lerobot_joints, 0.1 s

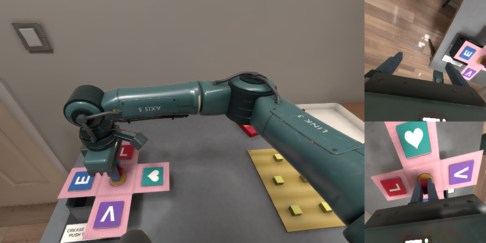R joints 86 1 -88 87 -93 92 6, 396 83 916, -2 0 -100, -99 17 2, 12. L joints 101 74 -84 108 -81 105 -145, 400 371 1034, -1 0 -100, 0 -100 0, 110. Torso joints 366. Base. Camera 112 -20 1303, 74 -18 -65, -24 -97 0
{"right_j1.pos": 85.7, "right_j2.pos": 1.0, "right_j3.pos": -88.4, "right_j4.pos": 87.3, "right_j5.pos": -93.4, "right_j6.pos": 91.6, "right_j7.pos": 6.0, "right_grip.pos": 11, "left_j1.pos": 101.1, "left_j2.pos": 73.8, "left_j3.pos": -84.0, "left_j4.pos": 107.6, "left_j5.pos": -81.5, "left_j6.pos": 105.1, "left_j7.pos": -145.0, "left_grip.pos": 100, "t1.pos": 365.7, "forward.pos": 0.0, "left.pos": 0.0, "turn_left.pos": 0.0}

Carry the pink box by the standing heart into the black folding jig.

{"right_j1.pos": 85.6, "right_j2.pos": -7.6, "right_j3.pos": -88.9, "right_j4.pos": 76.7, "right_j5.pos": -94.2, "right_j6.pos": 90.5, "right_j7.pos": 3.2, "right_grip.pos": 7, "left_j1.pos": 101.0, "left_j2.pos": 73.8, "left_j3.pos": -84.0, "left_j4.pos": 107.6, "left_j5.pos": -81.5, "left_j6.pos": 105.0, "left_j7.pos": -144.9, "left_grip.pos": 100, "t1.pos": 365.7, "forward.pos": -0.2, "left.pos": 0.1, "turn_left.pos": 0.0}
